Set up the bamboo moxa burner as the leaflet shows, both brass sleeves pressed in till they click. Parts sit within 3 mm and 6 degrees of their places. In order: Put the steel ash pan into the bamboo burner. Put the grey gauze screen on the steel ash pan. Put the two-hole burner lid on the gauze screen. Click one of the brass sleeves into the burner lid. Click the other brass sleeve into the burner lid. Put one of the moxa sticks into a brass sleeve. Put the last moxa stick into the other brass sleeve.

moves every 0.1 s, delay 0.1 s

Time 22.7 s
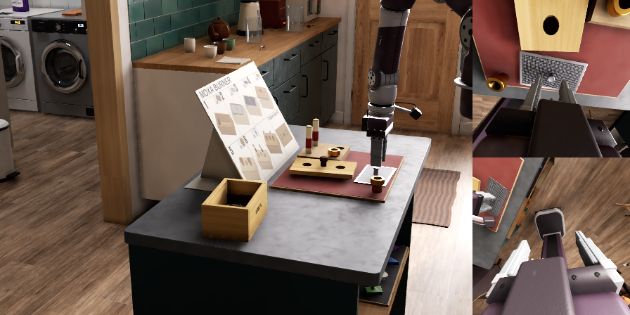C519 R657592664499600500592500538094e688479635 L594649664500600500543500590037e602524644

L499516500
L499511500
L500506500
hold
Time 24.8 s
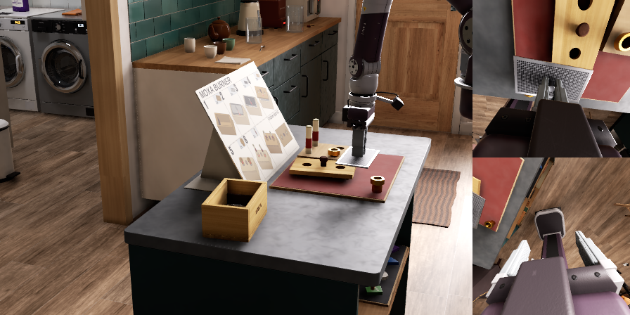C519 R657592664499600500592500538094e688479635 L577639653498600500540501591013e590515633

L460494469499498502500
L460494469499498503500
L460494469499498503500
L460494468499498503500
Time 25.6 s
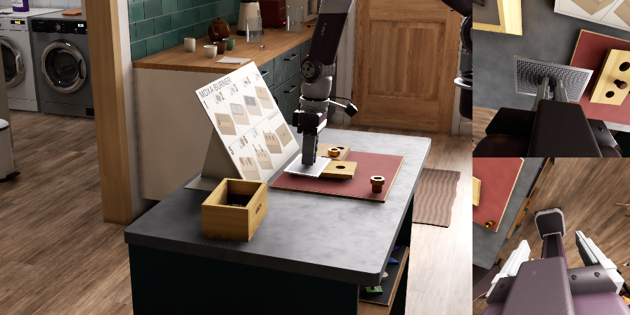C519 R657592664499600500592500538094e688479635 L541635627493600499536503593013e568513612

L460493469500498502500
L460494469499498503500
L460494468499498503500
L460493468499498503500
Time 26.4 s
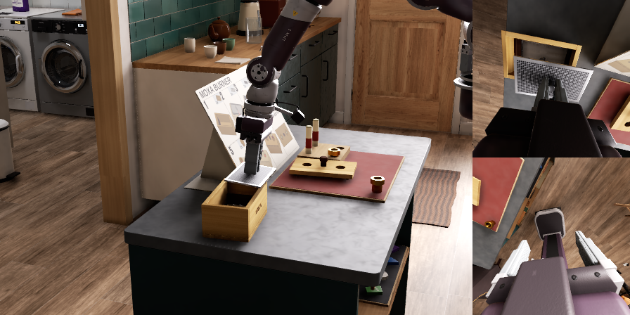C519 R657592664499600500592500538094e688479635 L505631602488599498530505595013e555519592

L488508489
L496507495
L500503499
hold
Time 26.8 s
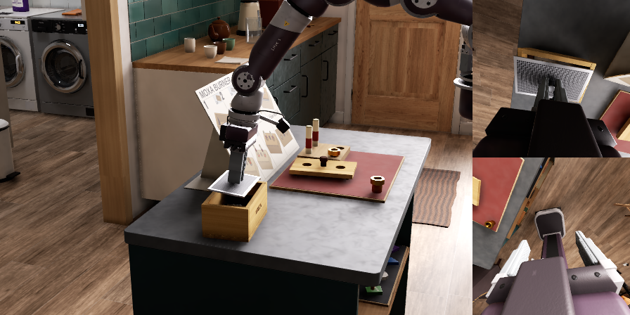C519 R657592664499600500592500538094e688479635 L498634597486599498529506595013e552524589

hold
hold
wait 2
L502498500
hold
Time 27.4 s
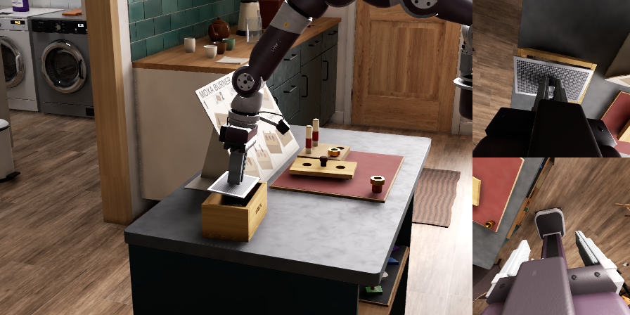C519 R657592664500600500592500538094e688479635 L498634597486599498529506595013e552525589

hold
hold
L502504500
L502509500
L504508501
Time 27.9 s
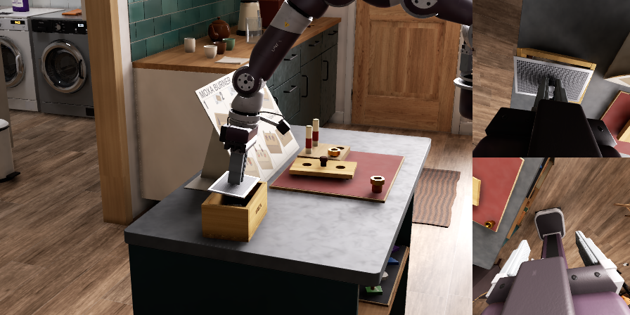C519 R657592664499600500592500538094e688479635 L498635597486599498529506595013e552525589

L505503502
L504503501
L502506500500500500500
L501513499501500496500
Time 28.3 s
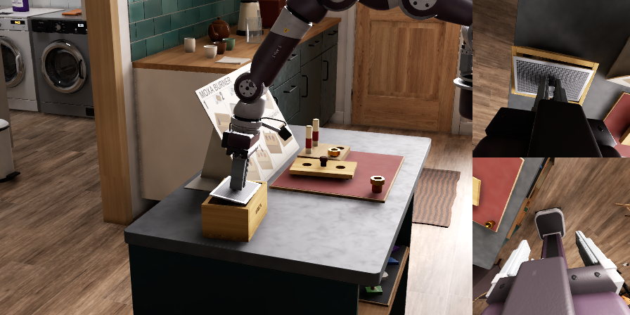C519 R657592664500600500592500538094e688479635 L499638597486599498529506595013e551527590

L500519499502500492500
L500518499502500491500
L500512499502500493500
L501505499
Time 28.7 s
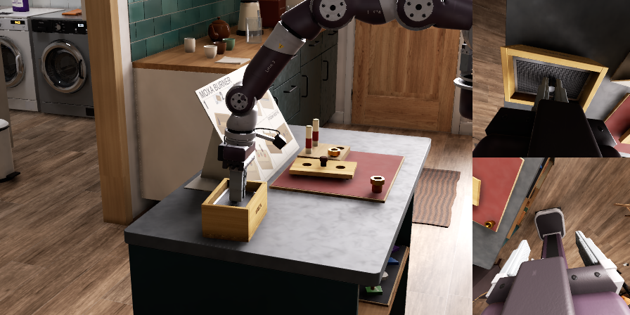C519 R657592664499600500592500538094e688479635 L499646597496600500530502595013e549537589

L502500499501500499500
hold
hold
L502499500500500500515
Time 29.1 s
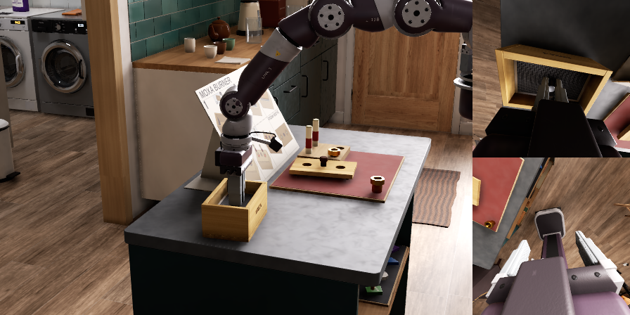C519 R657592664499600500592500538094e688479635 L498647597499600501530499595013e548540588

hold
hold
hold
L501496499
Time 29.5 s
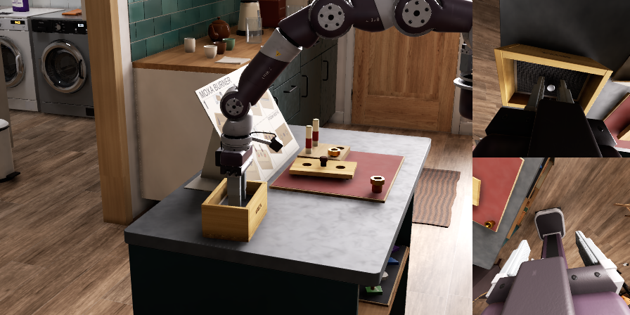C519 R657592664500600500592500538094e688479635 L499647597500600501530499595028e548540588

L501485500
L503474502
L510470511500502500500
L517473519500505500500
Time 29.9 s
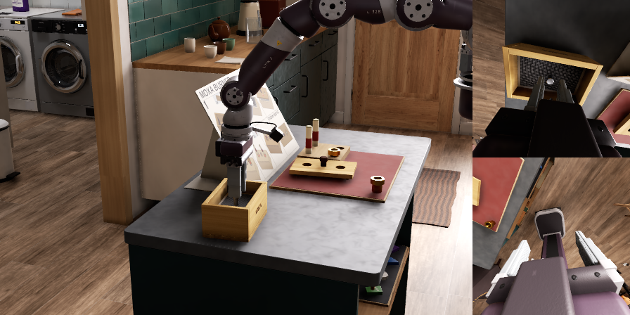C519 R657592664500600500592500538094e688479635 L499640598499600501530499595028e549535588

L518483520499511500500
L516493519499516499503
L518499523500518499500
L522500527500518500503
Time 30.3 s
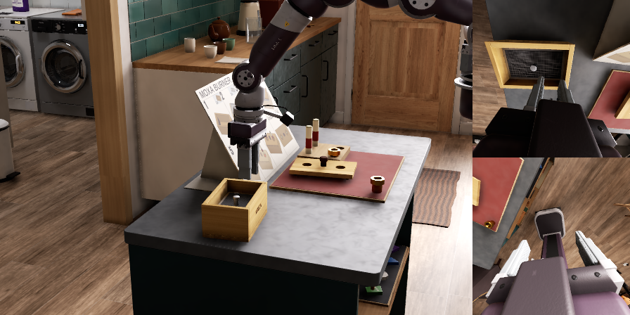C519 R657592664500600500592500538094e688479635 L506634607499600500547500588031e552526594

L525500530500518500500
L526501531500518499500
L526501531500519499500
L525501532501519500503
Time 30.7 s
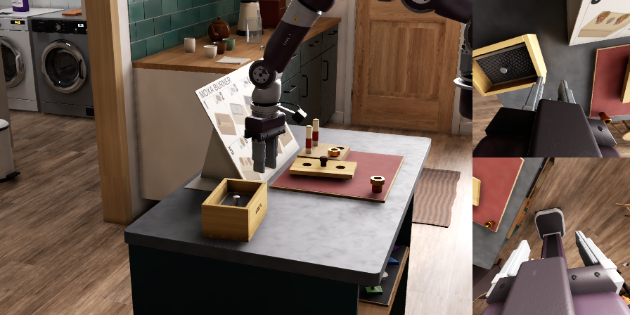C519 R657592664500600500592500538094e688479635 L517635620500600500570500572033e557523602

L526502531501518500500
L525501531500518500500
L525500531500518500500
Re500501500 L526501532500518499503e510498523
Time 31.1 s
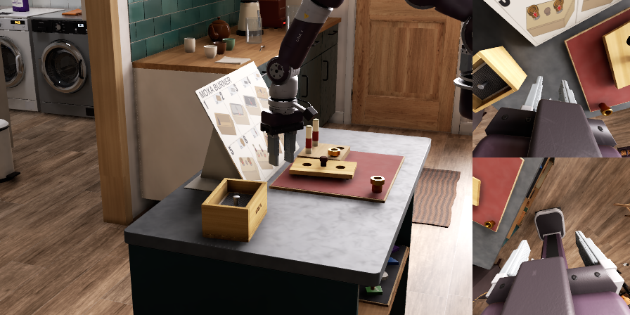C519 R657592664500600500592500538094e688479635 L528636634499600500587501549036e562521612

L526501531500518499500
L525501531501518500500
L526502531501519500500
L526501531500519500503
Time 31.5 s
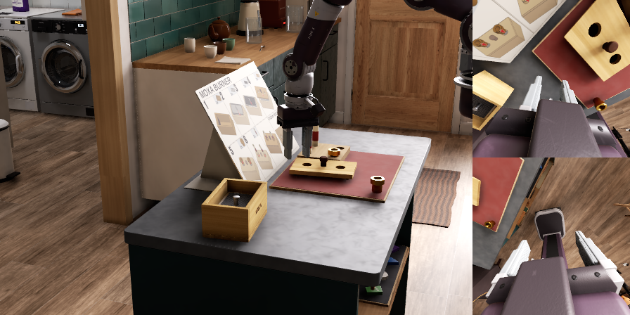C519 R657592664500600500592500538094e688480635 L539637648500600500597500523039e568521622

L525501531500518500500
L525501532500518500500
L525501531500518500500
L523501529501518500500
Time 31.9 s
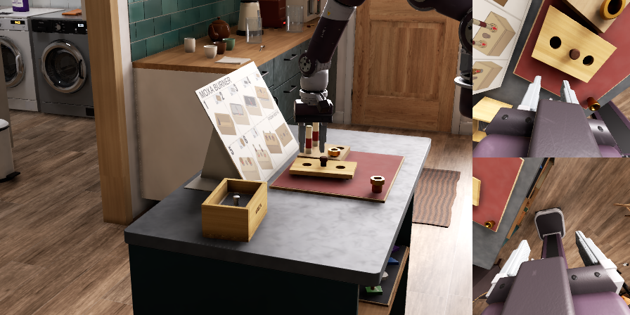C519 R657592664500600500592500538094e688479635 L551638662500600499600500494042e576523631

L519502524501516499500
L515503518500513499503
L511507513501508500500
L508511509
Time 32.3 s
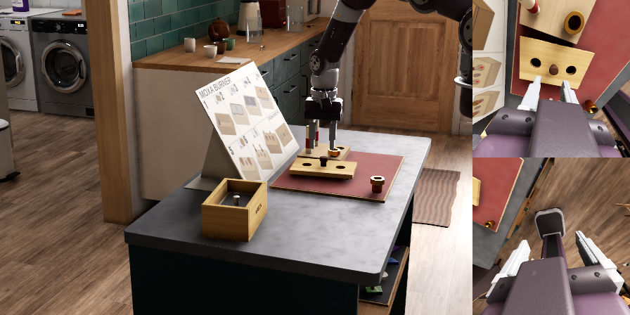C519 R657592664499600500592500538094e688479635 L558640671500600499596500472045e582526637

L505509505
L502504501500500500500
hold
L501499499
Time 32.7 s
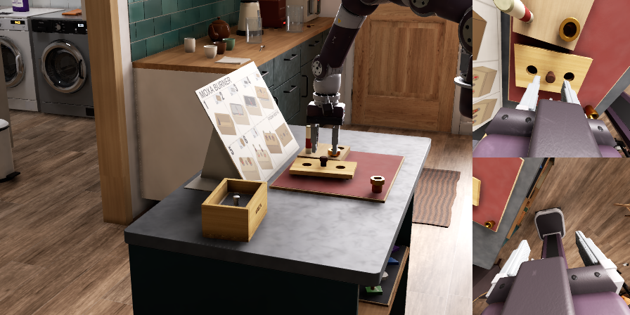C519 R657592664499600500592500538094e688479635 L560644673500600500596500471045e583529639

hold
hold
L501509500500500500497
L501518501500500500496
L500518501
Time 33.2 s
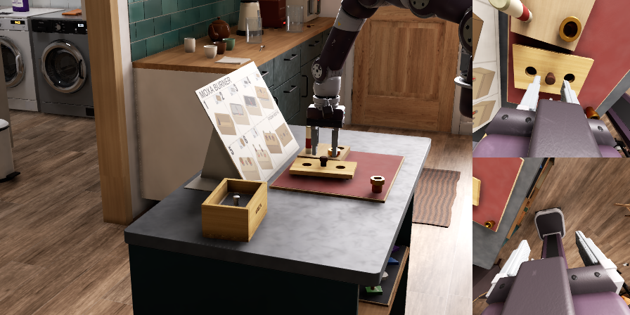C519 R657592664499600500592500538094e688479635 L560647673500600500596499471041e583531639

L500513501
L501508500
hold
L501500499
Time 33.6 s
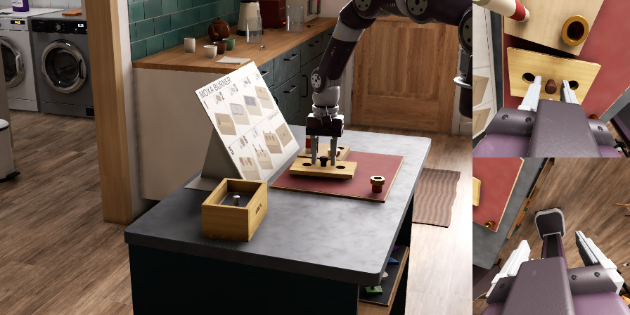C519 R657592664499600500592500538094e688479635 L560652674500600500596500471041e583537640

hold
L501499499500500500460
hold
hold
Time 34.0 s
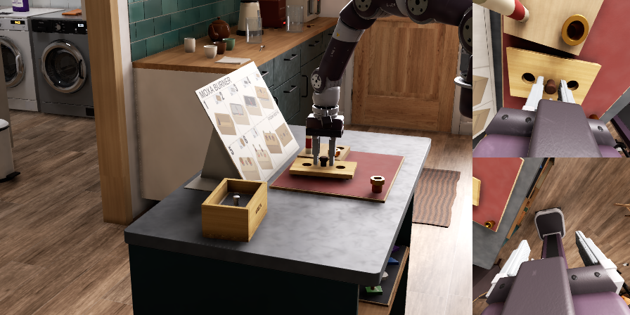C519 R657592664499600500592500538094e688479635 L560652674500600500596500471021e583538640

hold
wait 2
L501485499
L500473498500499501500
L494470491500496501500
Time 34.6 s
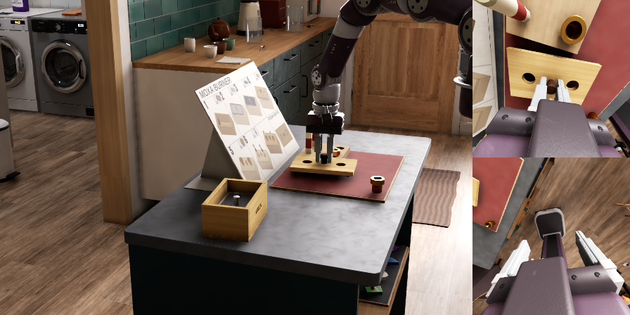C519 R657592664500600500592500538094e688479635 L560648674500600500596500471021e583535640

L488474483501492500500
L483481476501487500500
L480489472500483501500
L478491470500482501500
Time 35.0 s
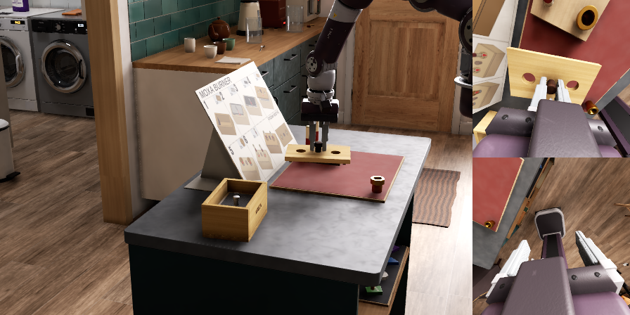C519 R657592664499600500592500538094e688479635 L554639666499600501599501486021e580525634

L477491468500482502500
L477490467500482502500
L477490466500481501500
L477491467500481501500
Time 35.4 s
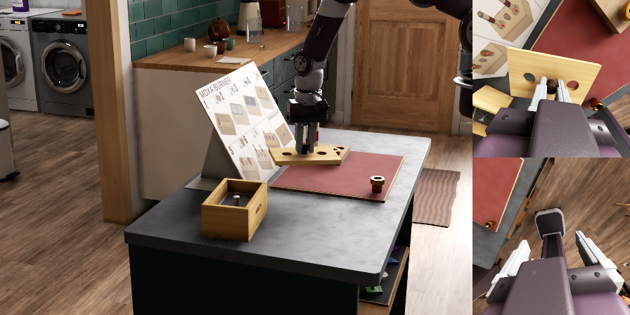C519 R657592664499600500592500538094e688479635 L542636653497600501599503514021e573520626

L476491467500481502500
L476491467500482502500
L476490467501482502500
L476490467501481502500
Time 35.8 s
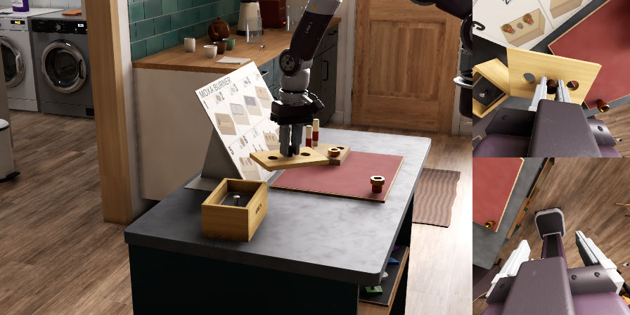C519 R657592664499600500592500538094e688479635 L531633638495600501591504542021e567517617

L477490467500481501500
L477490467500482501500
L477490467500482502500
L476490467500481502500
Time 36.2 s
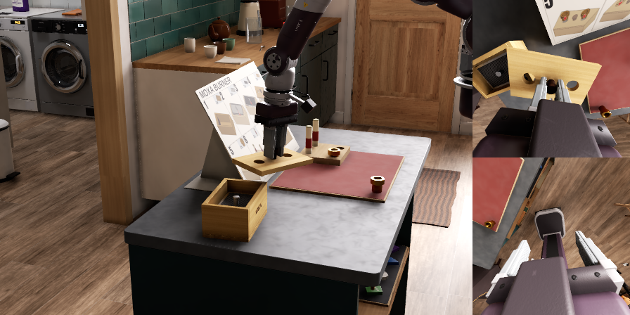C519 R657592664499600500592500538094e688479635 L520629624493600501575505566021e562515607

L476490467501482502500
L477491468501482502500
L479491469500481502500
L483493475500481501500
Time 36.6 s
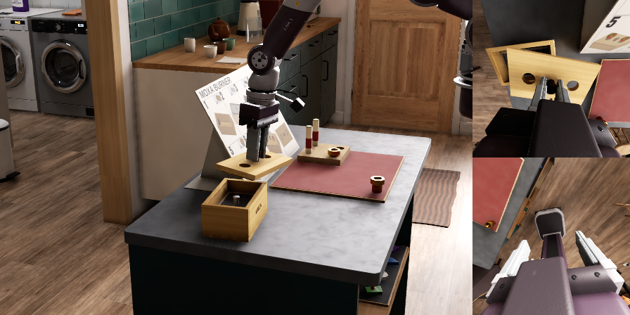C519 R657592664499600500592500538094e688480635 L509626610491600500554505584021e558515598

L486496480500483501500
L486500479500486502500
L484503476500490502500
L488509481500495501500
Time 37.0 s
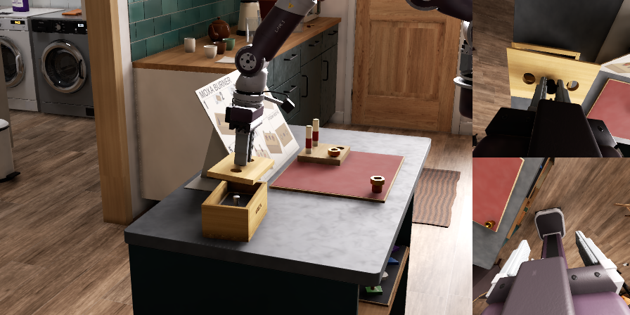C519 R657592664499600500592500538094e688480635 L501625601490599498532505595021e555517592

L493513489
L498510496
L501504500
L502500500500500500500
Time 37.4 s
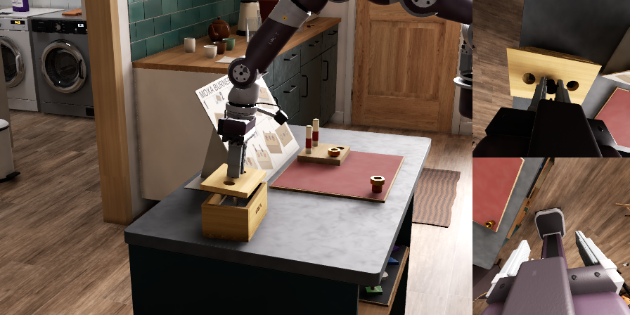C519 R657592664500600500592500538094e688480635 L498630597490599497529505595021e552522589

hold
hold
hold
L501504500
